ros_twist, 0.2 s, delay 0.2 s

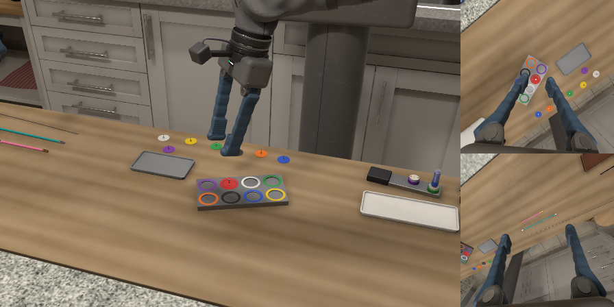R 439 -651 230, 0 0 -100, -43 -90 0, 124. L 492 -166 108, 17 -22 -96, -78 -62 0, 40. Camera 1216 17 589, -80 -19 -56, -22 97 -1

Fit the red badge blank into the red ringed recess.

finished: true
